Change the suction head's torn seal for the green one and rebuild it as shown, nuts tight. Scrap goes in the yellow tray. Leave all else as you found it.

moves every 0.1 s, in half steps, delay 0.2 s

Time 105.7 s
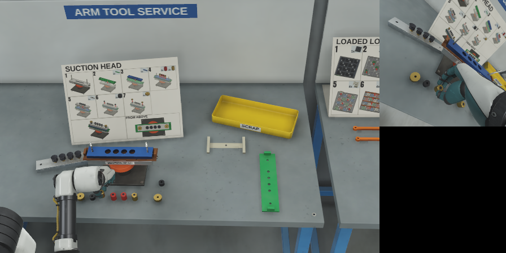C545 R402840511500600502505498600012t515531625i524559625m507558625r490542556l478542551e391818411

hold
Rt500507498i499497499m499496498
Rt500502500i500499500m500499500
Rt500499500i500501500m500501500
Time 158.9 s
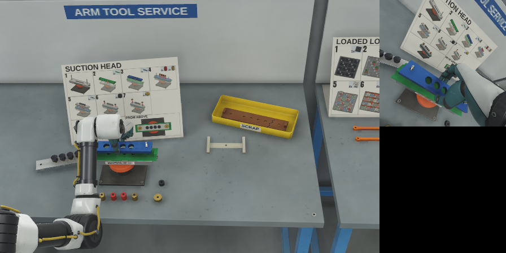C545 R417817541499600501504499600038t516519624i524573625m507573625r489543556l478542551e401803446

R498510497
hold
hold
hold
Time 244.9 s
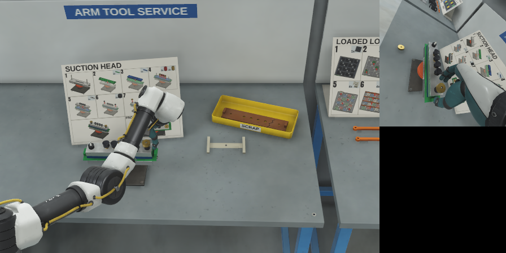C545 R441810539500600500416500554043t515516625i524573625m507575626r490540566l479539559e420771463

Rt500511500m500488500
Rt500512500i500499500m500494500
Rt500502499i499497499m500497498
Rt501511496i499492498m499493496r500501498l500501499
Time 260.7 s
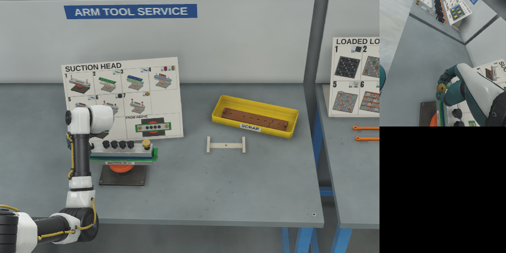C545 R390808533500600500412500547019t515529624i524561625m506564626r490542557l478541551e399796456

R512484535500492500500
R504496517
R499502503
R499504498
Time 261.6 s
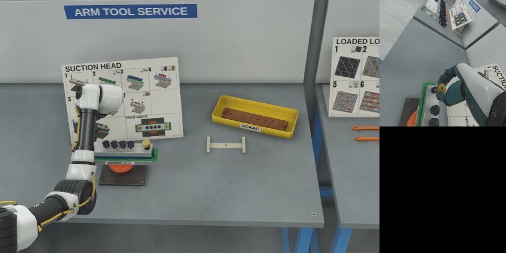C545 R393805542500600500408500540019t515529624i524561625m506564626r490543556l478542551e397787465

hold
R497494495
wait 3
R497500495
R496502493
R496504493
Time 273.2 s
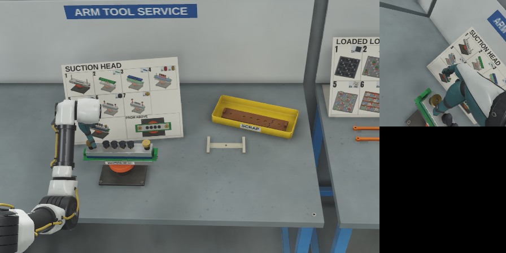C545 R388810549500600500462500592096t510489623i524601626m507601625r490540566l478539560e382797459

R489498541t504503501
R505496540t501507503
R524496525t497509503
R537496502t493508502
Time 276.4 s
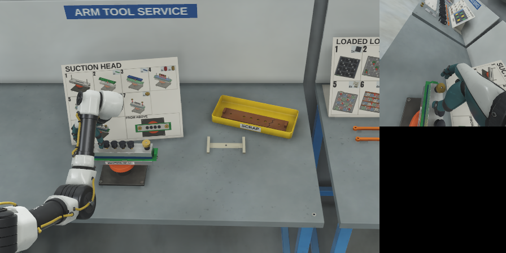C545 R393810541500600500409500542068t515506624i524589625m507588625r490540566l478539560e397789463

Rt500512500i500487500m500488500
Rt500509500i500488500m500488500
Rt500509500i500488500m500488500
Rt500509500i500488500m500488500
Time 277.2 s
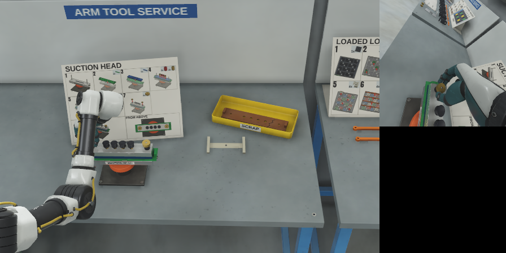C545 R393810541500600500409500542021t515527625i524563626m507564626r490540566l478539560e397789463

R499498498499578498500t502521492i498490496m499488495r500500497
R498498497499598498500l501500497
R496498498500602500500t502522492i498489496m499487495r500500497l501500497
R497498499502602499500t503524491i498487496m499485494r500500497
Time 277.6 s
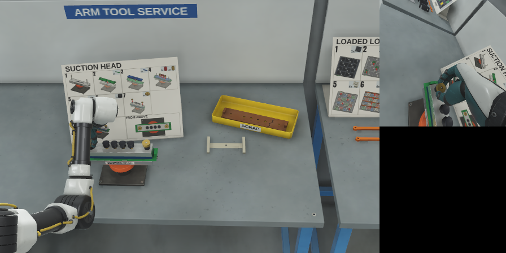C545 R393810541500600499438501579019t515530624i524562625m506564625r490540564l479539558e394798456

R499496498499600498500t503527489i498486495m500484493r500500497l500500498
R499496498499600498500r500500497l500500498
R499498498499602498500l500500498
R498498497498600497500r500501497l500501498
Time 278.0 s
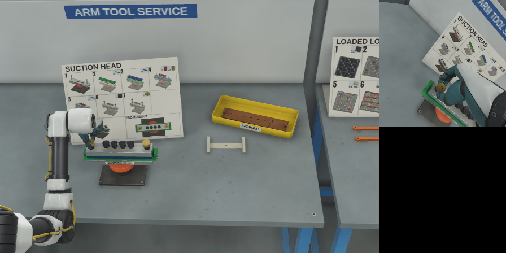C545 R393810541499600500508500600018t515530624i525562625m507564625r490540560l479539555e377804452

R498498497498602497500
R499498496498602497500
R499496496499594498500r499501498l500501498
R499496496499560498500
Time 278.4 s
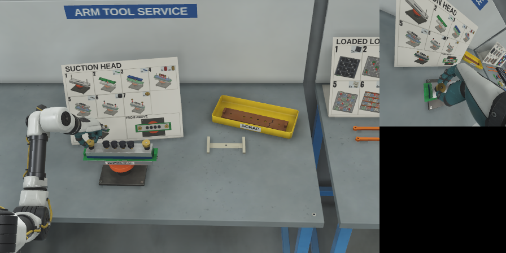C545 R393810542500600501574500568018t515530624i525562625m507564625r490541558l479540553e362800456

hold
Rr500502499l500501499
hold
hold
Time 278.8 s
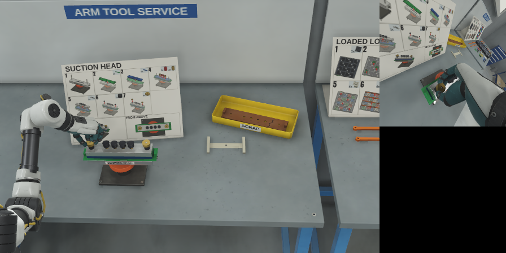C545 R393810542500600501589499546018t515530624i525562625m507564625r490542556l478542551e360797459

hold
Rt501518494i497491497m499490496
Rt500504499i499498499m500497499
Rt500498500i500502500m500501500
Rt500497500i501503500m500504500
Rt500494500i500507500m500506500r500499501l500499501
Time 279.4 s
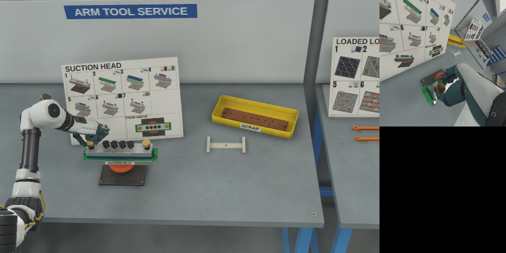C545 R393810542500600501589499546021t516528624i525563625m507565626r490543556l478542551e360797459

R498496497498500501500t499491500i500510500m499509500r500498504l500498504
Rt499493500i499509500m499506500r500499504l500499503
Rt500497500i499504500m499503500r500499507l501498505
R497498499r500499505l501500503
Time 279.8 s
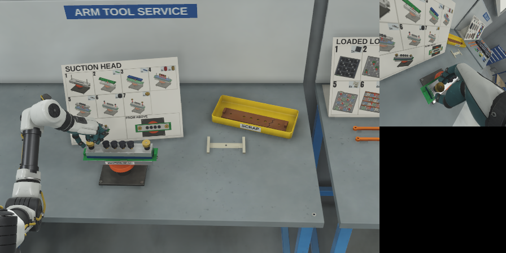C545 R394810541500600500589500546038t515520624i525573625m507573626r490541559l478540554e360797459

Rr500500504l500500503
R497496499500486500500r500500502l500500502
R497498499500448500500r500500502
R498498497500412500500
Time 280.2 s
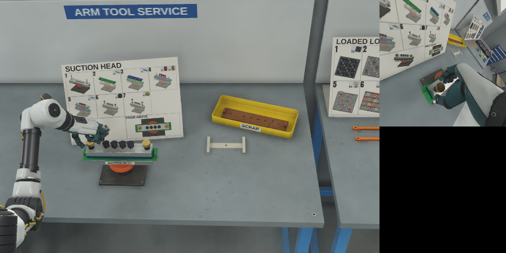C545 R393810541500600500587500549038t515520624i524573625m506574625r490541564l478540557e360797459

R499496496500396500500l501500501
R501496497501394502500r500500501
R499496498501392502500
R497496499501392502500l500499501
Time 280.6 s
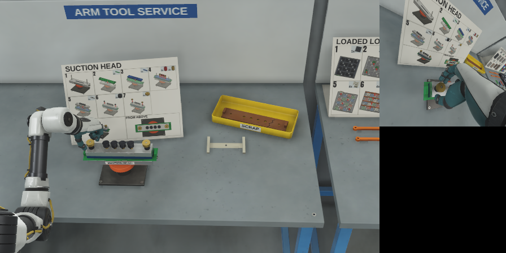C545 R394810541500600499535501594038t515520624i524573625m506574625r490540566l479540558e370803453

R496496498501392502500
R498494497501392502500
R498494497501392502500
R498494497501394504500
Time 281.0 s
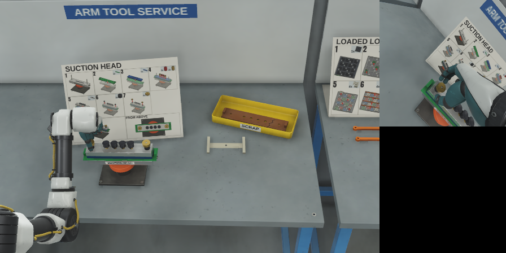C545 R393811541501600499458501591038t515520624i524573625m506574625r490540566l479539559e389801454

R499494498501394504500
R499494498501406502500
R496494498501444502500
hold
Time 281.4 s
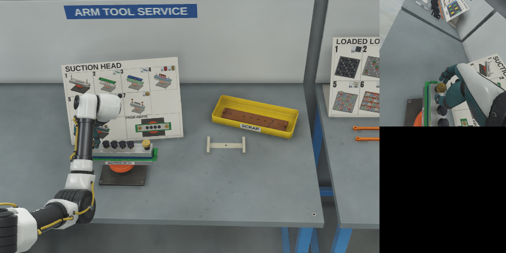C545 R394810541501600500407501538038t515520624i524573625m506574625r490540566l478539559e397788464

hold
hold
R501496497
hold
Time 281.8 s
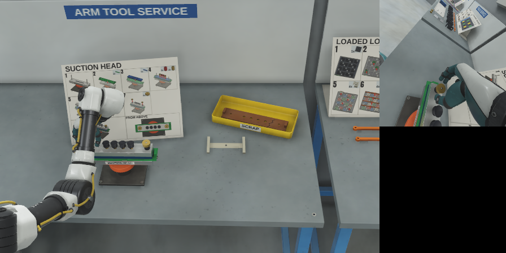C545 R393810541500600500405500530038t515520624i524573625m506574625r490540566l478539559e397787465

R500496500
hold
hold
Rt500501500i500498500m500497500
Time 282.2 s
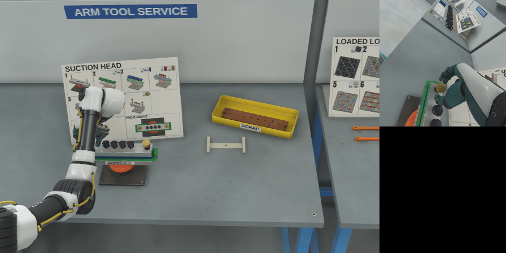C545 R394810541500600500405500530038t515520624i524573625m506574625r490540566l478539559e397786465

Rt500511500i500488500m500488500
Rm500488500
R499498498t500510501i500488500m500489500
Rt500502500i500497500m500500499
Rt500507498i499496499m500495497r500500499
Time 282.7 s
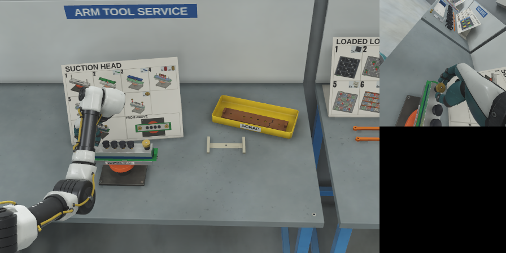C545 R394810541500600500405500530021t515528624i524564626m506565626r490540566l478539559e397786465

Rt501519493i498492497m499489495r500500497l501501498
Rt502527489i497487494m499484493
Ri497486495r500500497l501501497
R499496498500530500500t502527489i497486494m500484493r500500497
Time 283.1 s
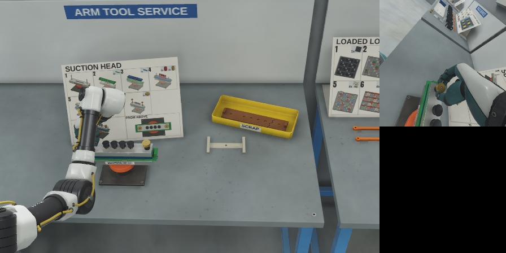C545 R394810541500600500405500530019t516530624i524563626m506564625r490540564l479539558e397786465

R499496498499572498500i498486495l500500498
R499496498499596498500r500500497l500500498
R499498498502602499500r500500497l500500498
R499498498502602499500
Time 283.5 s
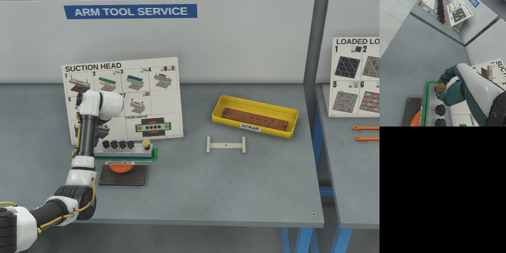C545 R394810541500600499420500560018t516531624i524563625m507564625r490540561l479540556e396795458

R499498498499602498500t502526489m498484493r500501497l500501498
R499496498499572498500
R499496498501532497500
Rr499501498l500501498
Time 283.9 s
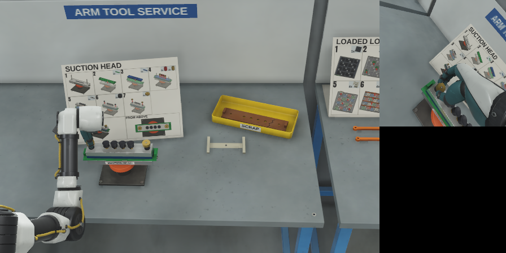C545 R393810541499600500480500598018t515531624i524562625m507564625r490541558l479540553e384803452

hold
R502496499500502500500
R502498499500532500500
R502498499499574498500
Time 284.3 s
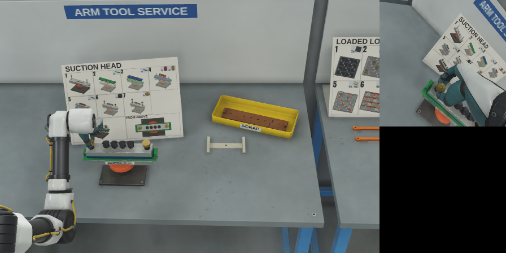C545 R393810541500600500487500599018t515530623i524562625m506564625r490542556l478542551e383803452

R501498497497602499500
R501498497499608498500
R501496497498578497500
R502496496498534497500
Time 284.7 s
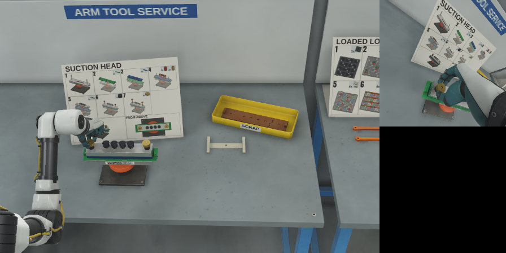C545 R393810542499600500541500591018t515530623i524562625m506564625r490542556l478542551e367803454

hold
Rt507528489i497489496r500501500
hold
R501496494499518498500
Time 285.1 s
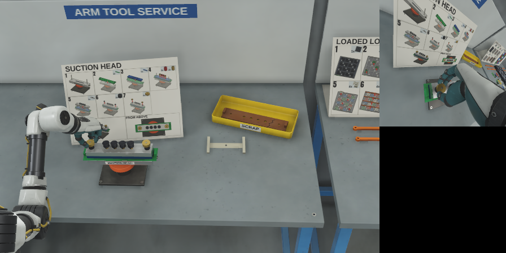C545 R393810542500600500562500579018t513530623i524561625m506564625r490542556l478542551e364801455

R501496494499540498500
R502498496500554500500
R503496493500558500500
R503496493499542498500
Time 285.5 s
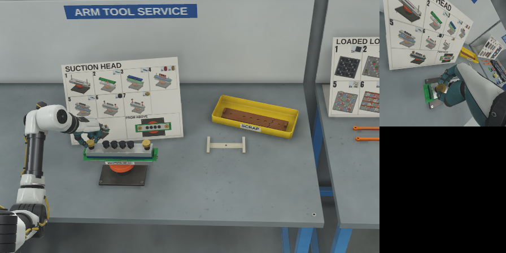C545 R393810542500600500575500566018t513530623i524561625m506564625r490543556l478542551e361799457

hold
R503496493497506499500t509528489
hold
hold
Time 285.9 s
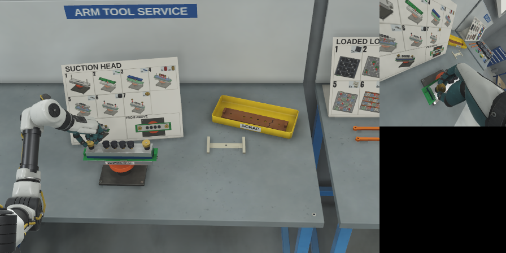C545 R393810542500600501588499547018t511530623i524561625m506565625r490543556l478542551e360797459

R503498493498544501500t510528489
R503496493500578500500
R501496494499562498500
Rt512528489
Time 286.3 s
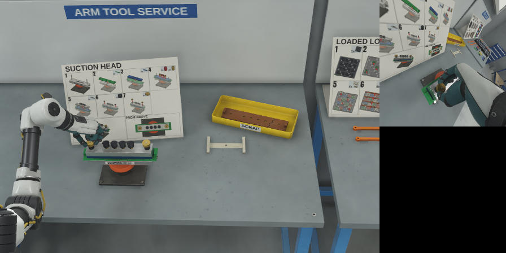C545 R393810542499600500596500528018t512530623i524561625m506564625r490543556l478542551e360793463

R502496492498506501500
hold
Rt511522493i498491497m500488496
R500498493t504508498i499497499m500496499
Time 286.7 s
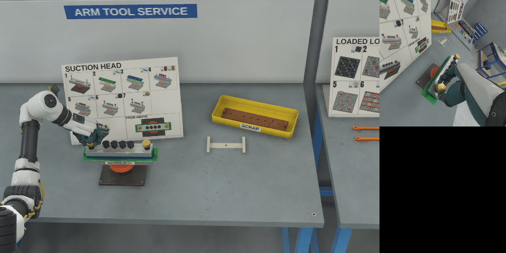C545 R393810542500600501599500510017t510530623i524561625m506564625r490543556l478542551e360791464

Rt500499500i500501500m500501500
Rt500497500i499504500m500503500
Rt500496500i499504500m500506500
Rt502490500i500512500m500511500r500500503l500498504
R497492499t503490501i500511501r500499504l500499503
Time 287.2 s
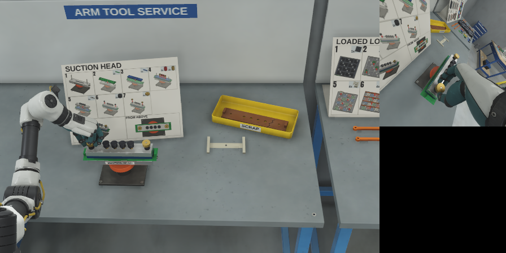C545 R394810541500600500600500510023t511527623i525564625m506565625r490543556l478542551e360791464

R497472499t504493501r500498507l501498506
R497450499500496500500t502498501i499502500r500499504l501499504
R497444499500474500500t502501500r500501504l500500503
R497448502500448500500t501501500r500500502l500500502
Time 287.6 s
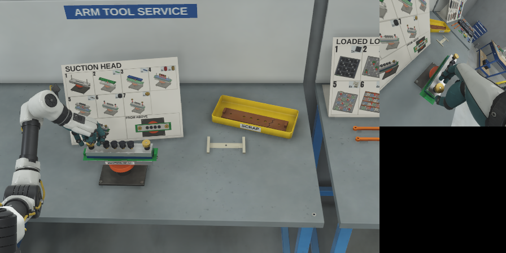C545 R394807541500600500600500510043t514517624i524575626m506575625r490541561l478540556e360789466

R497456502500432500500r500500502
R499462503500430500500
R499466503500428500500r500499501l501500501
R499468503502426499500r500499501
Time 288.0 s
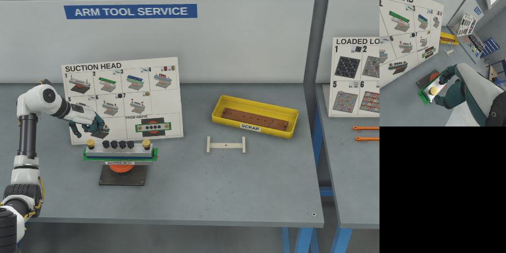C545 R394797542500600499589500546042t515518624i524575625m506575625r490541564l478539558e361792464

R499468503503426501500
R498466504501426502500r500500501
R498464504500428500500
R499466506500432500500
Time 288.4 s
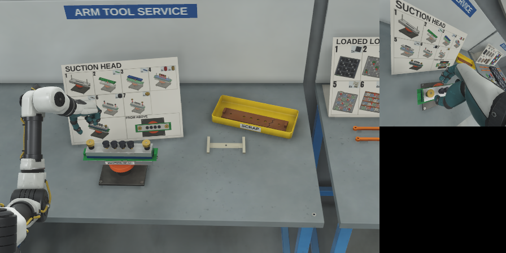C545 R394791543500600500552500585042t515518624i524575625m506575625r490540565l479539559e368793464

R499482506500444500500
R498500504501462502500
R497506499501482502500
hold
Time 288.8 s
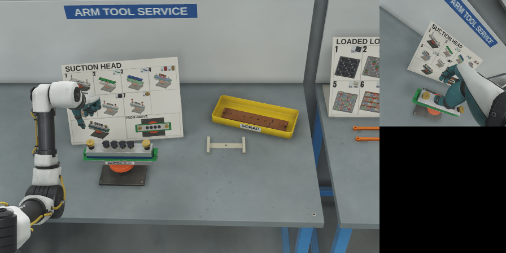C545 R394787545501600500509500600042t515518624i524575625m506575625r490540566l479539559e378792465

R496498498500500500500
hold
hold
R499496498
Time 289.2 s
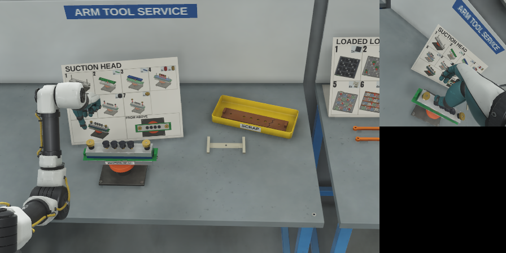C545 R394788545500600500505500600042t515518624i524575625m506575625r490540566l479539559e378792465

hold
hold
hold
hold
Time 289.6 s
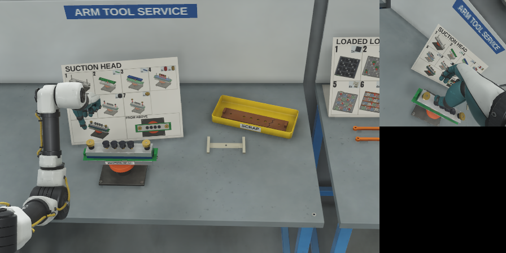C545 R394788545500600500505500600042t515518624i524575625m506575625r490540566l479539559e379792465

hold
hold
hold
hold
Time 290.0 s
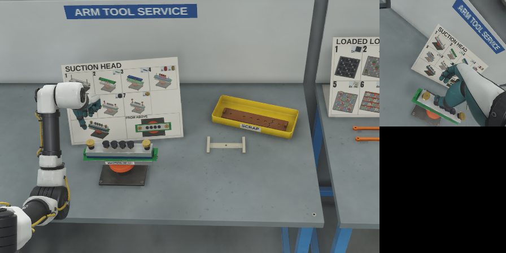C545 R394788545500600500505500600042t515518624i524575625m506575625r490540566l479539559e379792465

done
